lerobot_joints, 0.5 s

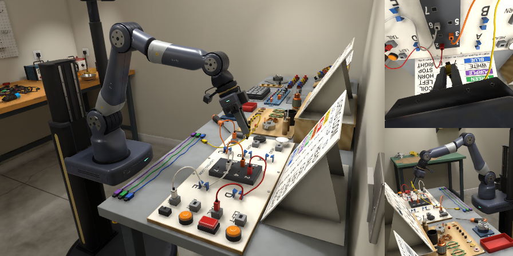R joints -1 34 65 -4 54 -7, 666 0 172, 45 -4 -89, -14 98 -12, 14. Torso joints 440. Base. Camera 924 -781 511, -46 81 -37, 88 48 -6
{"j1.pos": -1.1, "j2.pos": 33.7, "j3.pos": 65.3, "j4.pos": -3.6, "j5.pos": 54.1, "j6.pos": -6.9, "grip.pos": 12, "t1.pos": 439.6, "forward.pos": 0.0, "left.pos": 0.0, "turn_left.pos": 0.0}

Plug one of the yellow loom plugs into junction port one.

{"j1.pos": -1.4, "j2.pos": 38.1, "j3.pos": 77.4, "j4.pos": -1.4, "j5.pos": 29.6, "j6.pos": 2.8, "grip.pos": 0, "t1.pos": 439.7, "forward.pos": 0.0, "left.pos": -0.1, "turn_left.pos": 0.0}
